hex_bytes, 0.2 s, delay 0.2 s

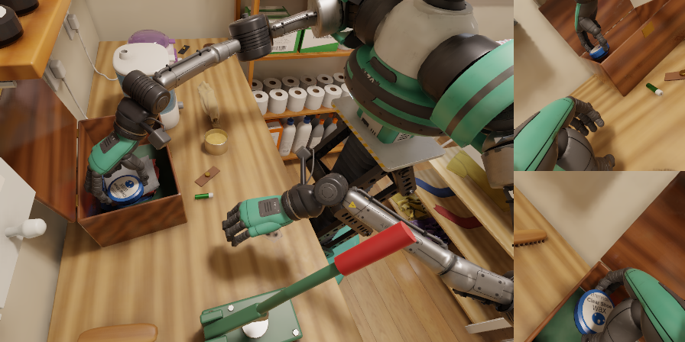R -240 483 318, 5 100 -5, -83 1 -55, 60, tips 15 8 124, 24 84 125, 6 82 125, -10 43 56, -22 42 51. L 27 530 264, -18 98 2, 98 18 13, 44, tips 15 -17 124, 21 -76 125, 4 -76 125, -13 -77 122, -28 -78 109. Base. Camera 614, 7 78 63, 100 -10 0

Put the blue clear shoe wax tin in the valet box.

7E48159358008008008798008008008008008008008008008008008008008008008008008008008008008AE800800800800800800800800800800800800800800800800800800
